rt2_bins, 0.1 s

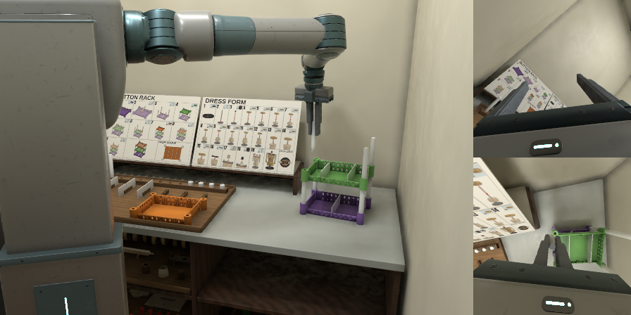R 417 -798 264, 8 -10 -99, -76 -65 0, 15. L 524 67 347, 74 -56 37, -57 -25 78, 128. Base. Camera -1023 -166 624, 93 -22 -28, -23 -97 0

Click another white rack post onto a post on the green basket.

0 127 127 127 128 128 128 255 128 128 128 128 128 128 0 128 128 128
